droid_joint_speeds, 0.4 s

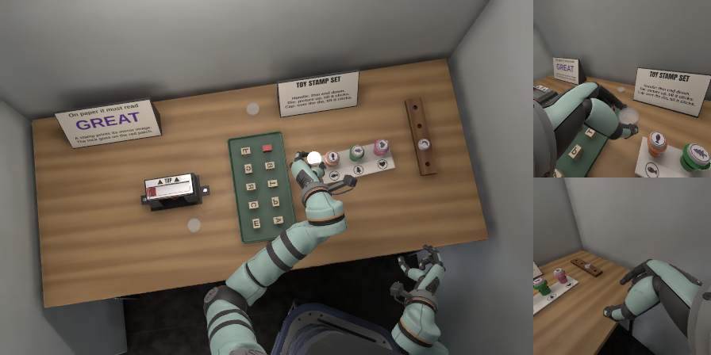R joints 8 5 -51 123 -5 -104 139, 379 -3 937, 50 49 -71, 70 -71 0, 32, tips 13 9 104, 12 70 106, 6 37 62. L joints 16 23 -20 110 14 -107 147, 509 279 918, 62 -12 -78, -23 -97 -3, 19, tips 13 -16 105, 13 -58 105, 5 -37 53. Torso joints 313. Base. Camera 173 244 2205, 20 9 -98, 35 -94 -2

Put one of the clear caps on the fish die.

[0.00, 0.00, 0.00, 0.01, 0.00, -0.01, 0.00, 0.60, 0.000, 0.000, 0.000, 0.000, 0.000, 0.000, 0.000, 0.000, 0.000, 0.24, -0.13, -0.25, -0.52, -0.23, 0.28, 0.13, 0.96, 0.000, 0.000, 0.000, 0.000, 0.000, 0.000, 0.000, 0.000, 0.000, -0.002, 0.000, 0.000, 0.000]
